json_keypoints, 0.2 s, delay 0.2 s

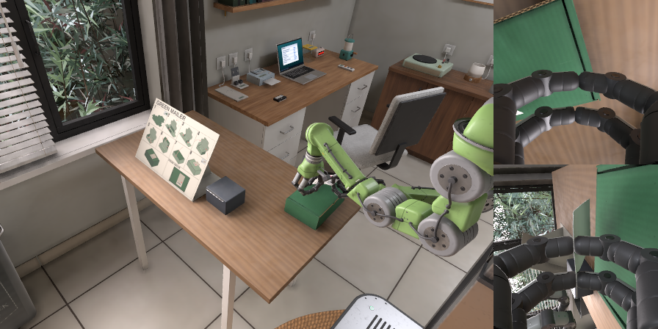R 466 -11 146, 95 1 -31, -31 -1 -95, 0, tips 18 -7 130, 18 5 130, -18 6 130, -18 -6 130. L 503 116 140, 0 0 -100, 27 96 0, 0, tips 18 8 130, 18 -5 130, -18 -7 130, -18 6 130. Base. Camera 43 970 953, 54 -59 -60, -71 -71 7
{"right": {"points": [351.4, -12.4, 182.8, 468.7, -11.0, 155.4, 462.5, -11.2, 136.4], "thumb": [18.3, -7.1, 129.9], "index": [18.4, 5.1, 129.8], "middle": [-18.4, 6.2, 130.1], "ring": [-18.4, -5.7, 130.1]}, "left": {"points": [502.5, 116.7, 259.9, 505.5, 125.9, 139.9, 500.2, 106.6, 139.9], "thumb": [18.4, 8.3, 130.4], "index": [18.4, -4.7, 129.9], "middle": [-18.4, -6.7, 130.0], "ring": [-18.4, 6.2, 130.0]}, "base": [0.0, 0.0, 0.000]}

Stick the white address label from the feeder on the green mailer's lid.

{"right": {"points": [350.1, -9.4, 179.2, 467.1, -2.5, 151.5, 460.9, -2.9, 132.5], "thumb": [18.3, -3.9, 128.5], "index": [18.4, -0.8, 126.0], "middle": [-18.4, -1.7, 125.1], "ring": [-18.4, 2.6, 125.0]}, "left": {"points": [502.8, 116.7, 259.8, 505.7, 125.8, 139.8, 500.4, 106.5, 139.9], "thumb": [18.4, 6.9, 129.5], "index": [18.4, -2.6, 128.8], "middle": [-18.4, -4.5, 128.7], "ring": [-18.4, 3.7, 128.9]}, "base": [0.0, 0.2, 0.000]}
